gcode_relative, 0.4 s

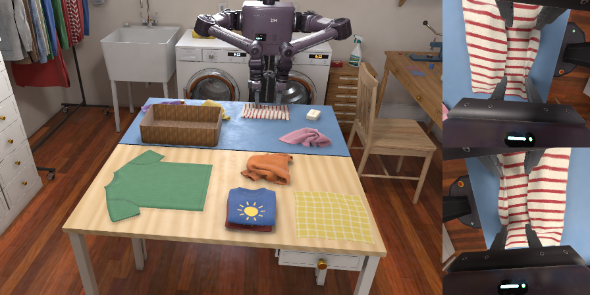R 395 -34 53, 1 8 -100, 100 0 1, 39. L 399 80 52, 1 -7 -100, -100 -1 -1, 39. Base. Camera 2268 -43 870, -85 -8 -51, -10 99 0

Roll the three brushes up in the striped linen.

T1 G91 G1 X5.1 Y4.6 Z-10.6 A0.5 B-2.6 C0.0 S29.0
T2 G91 G1 X3.2 Y-2.7 Z-10.0 A-0.3 B-2.7 C0.1 S28.9
